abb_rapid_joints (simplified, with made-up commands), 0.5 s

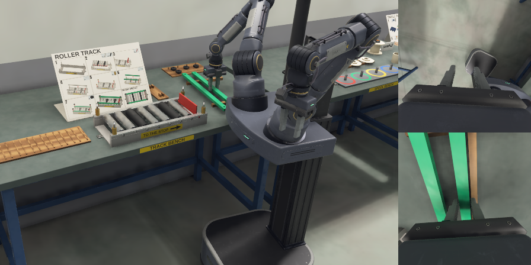R joints -37 -36 -113 122 -64 38 51, 60 -514 29, 0 0 -100, -100 -8 0, 28. L joints -16 -15 -38 99 -27 85 -1, 267 447 332, 0 0 -100, 34 -94 0, 43. Torso joints 581. Base. Camera 1012 1426 981, -36 -79 -49, -92 38 6
T_ROB_R: MoveAbsJ [-36.9,-35.6,-112.8,122.3,-64.5,37.7,50.8], v10, fine, tool0;
T_ROB_R: g_MoveTo 28.4;
T_ROB_L: MoveAbsJ [-15.8,-14.8,-37.8,99.1,-27.5,85.5,-1.0], v10, fine, tool0;
T_ROB_L: g_MoveTo 43.2;
Set_torso [580.9];
Set_base [0.0,0.0,0.0];

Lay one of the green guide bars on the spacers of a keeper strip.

T_ROB_R: MoveAbsJ [-33.2,-33.7,-107.6,122.0,-60.0,40.2,45.8], v50, fine, tool0;
T_ROB_R: g_MoveTo 13.5;
T_ROB_L: MoveAbsJ [-15.8,-14.8,-37.9,99.1,-27.5,85.4,-1.1], v10, fine, tool0;
Set_base [0.0,-0.1,0.0];
